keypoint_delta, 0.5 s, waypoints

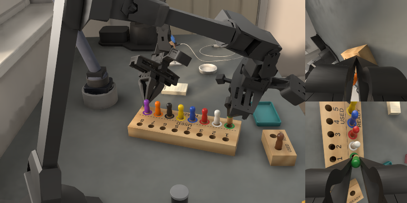R 162 416 612, -13 93 35, 33 -29 90, 12. L -39 452 722, -27 65 -71, 70 64 32, 0. Camera 494, -3 53 85, 100 5 0

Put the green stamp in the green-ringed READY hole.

R501504500501498506494504489 L500500500500500500500500500
